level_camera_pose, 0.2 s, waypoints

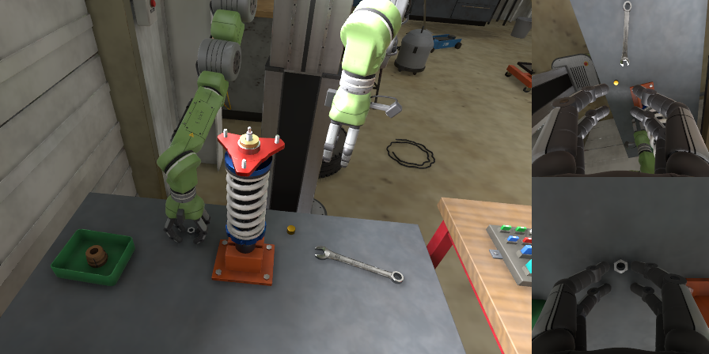R -165 711 569, 0 100 0, 100 0 -4, 29, tips 19 -23 147, 18 22 147, -18 23 147, -18 -22 146. L 183 404 560, 0 100 0, -35 0 -94, 33, tips 18 24 146, 18 -24 147, -18 -24 146, -18 24 146. Base. Camera 726, 4 65 76, 100 -6 0
R459678392500600500600500496029t500500500i500500500m500500500r500500500 L546601390500600500465500406033t500500500i500500500m500500500r500500500 B500500500

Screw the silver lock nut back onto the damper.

R459678392500600500600500496025t500504500i500497500m500497500r500502500 Lm500499500
